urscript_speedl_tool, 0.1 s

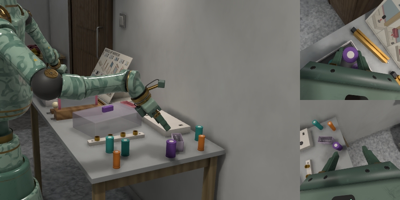R 61 457 1244, 59 79 20, 33 -1 -94, 73. L -531 547 2222, 19 82 54, 95 -1 -31, 40. Base. Camera 634, 1 28 96, 100 -3 0

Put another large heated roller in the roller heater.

speedl(in_tool([0.000, 0.000, 0.000, 0.00, 0.00, 0.00]), a=5) # right
rq_move(85) # right
speedl(in_tool([-0.003, 0.003, 0.008, 0.00, 0.00, 0.00]), a=5) # left
rq_move(176) # left
set_base([0.000, 0.000, 0.00])
